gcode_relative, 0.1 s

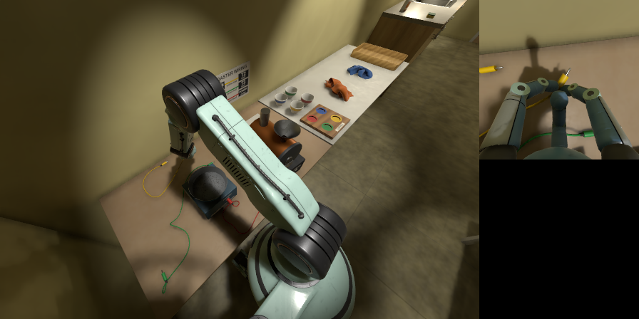R 624 -15 59, 55 -22 -81, -56 -81 -17, 11, tips 0 -10 141, -1 10 143, 18 -10 95. Base. Camera 25 160 772, 42 -40 -82, -68 -73 0

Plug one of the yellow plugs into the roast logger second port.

G91 G1 X1.7 Y-8.6 Z10.6 A4.7 B1.7 C3.2 S0.0
